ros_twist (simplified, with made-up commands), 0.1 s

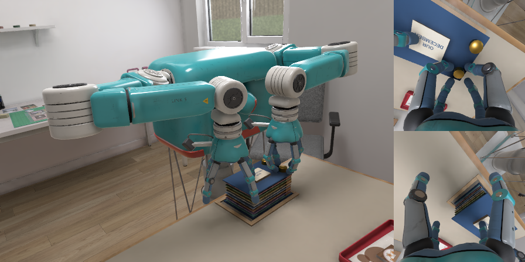R 354 -262 950, 0 1 -100, -2 100 1, 126, tips 0 -73 123, 72 0 123, 0 72 123, -72 0 123. L 379 -102 949, 1 0 -100, -95 30 -1, 32, tips 0 22 122, 23 0 123, 0 -23 123, -22 0 123. Base. Camera 780 -653 1308, -76 55 -36, 61 79 -8

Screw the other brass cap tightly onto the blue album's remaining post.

right_twist: {linear: {x: 0.000, y: 0.000, z: 0.000}, angular: {x: 0.00, y: 0.00, z: 0.00}}
right_gripper: {position: 0.117}
right_thumb: {thumb_x: 0.000, thumb_y: 0.000, thumb_z: 0.000}
right_index: {index_x: 0.000, index_y: 0.000, index_z: 0.000}
right_middle: {middle_x: 0.000, middle_y: 0.000, middle_z: 0.000}
right_ring: {ring_x: 0.000, ring_y: 0.000, ring_z: 0.000}
left_twist: {linear: {x: 0.000, y: 0.000, z: 0.000}, angular: {x: -0.06, y: -0.03, z: 2.06}}
left_gripper: {position: 0.033}
left_thumb: {thumb_x: 0.000, thumb_y: 0.008, thumb_z: 0.011}
left_index: {index_x: 0.000, index_y: 0.000, index_z: 0.000}
left_middle: {middle_x: 0.000, middle_y: 0.000, middle_z: 0.000}
left_ring: {ring_x: 0.000, ring_y: 0.000, ring_z: 0.000}
cmd_vel: {linear: {x: 0.000, y: 0.000}, angular: {z: 0.00}}
